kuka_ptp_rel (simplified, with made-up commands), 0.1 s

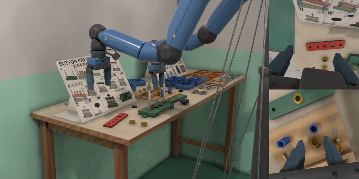R joints -3 29 52 2 -91 12, 557 -183 66, -18 3 -98, 17 99 0, 44. L joints 14 17 91 0 -108 -15, 520 329 173, 0 0 -100, 0 -100 0, 94. Torso joints 805. Base. Camera -460 1310 502, 60 -76 -25, -78 -62 0

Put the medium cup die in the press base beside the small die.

R: PTP_REL {A1 -0.02, A2 0.12, A3 -0.69, A4 0.01, A5 0.58, A6 0.00}
